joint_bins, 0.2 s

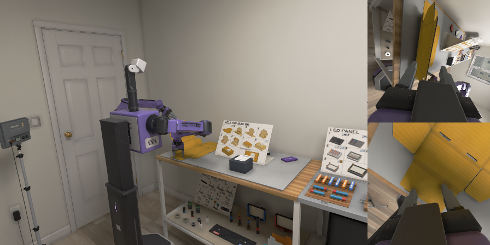R joints 79 30 75 111 -100 -72 65, 429 -2 27, 22 22 -95, 71 -71 0, 64. L joints 116 46 51 67 3 -76 22, 637 244 272, 17 -71 -68, -1 -69 72, 60. Torso joints 804. Base. Camera -808 -1257 655, 71 67 -20, 68 -73 -6

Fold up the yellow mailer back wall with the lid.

128 128 128 128 128 128 128 174 123 124 129 128 128 134 125 161 128 128 128 128
